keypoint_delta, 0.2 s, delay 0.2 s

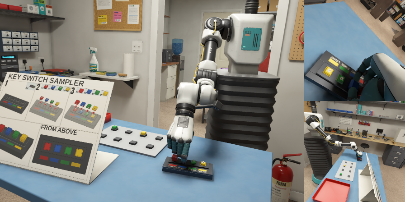R 117 354 686, 0 100 -1, -26 -1 -97, 6, tips 18 31 107, 18 60 108, 7 45 63, -10 43 56, -22 42 51. Base. Camera 1234, 1 23 97, 100 -4 0

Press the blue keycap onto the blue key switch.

R499500500504500513498500490t499490501i499511500m500499505r500498504l500498503 B500500500
